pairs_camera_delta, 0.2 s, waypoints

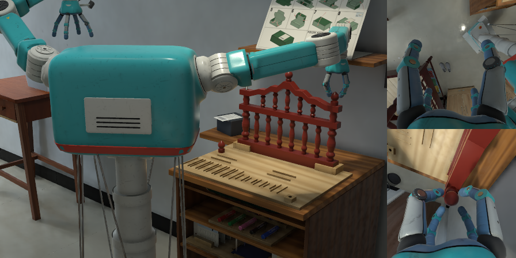R 510 -129 1867, 0 96 28, 90 -12 43, 42, tips 0 -28 123, 28 0 123, 0 27 123, -27 0 123. L -462 -362 1986, 1 96 30, 99 2 -11, 126, tips 0 73 123, 73 0 123, 0 -73 123, -73 0 123. Base. Camera 746, -1 -95 -30

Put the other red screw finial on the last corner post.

R: position x=-9 y=-29 z=-7 rotation rx=-0.1 ry=-1.9 rz=-0.6 grip=+1 thumb thumb_x=+0 thumb_y=+0 thumb_z=+0 index index_x=+0 index_y=+0 index_z=+0 middle middle_x=+0 middle_y=+0 middle_z=+0 ring ring_x=+0 ring_y=+0 ring_z=+0 | L: position x=+0 y=+0 z=+0 | base forward=+0 left=+0 turn_left=+0.0
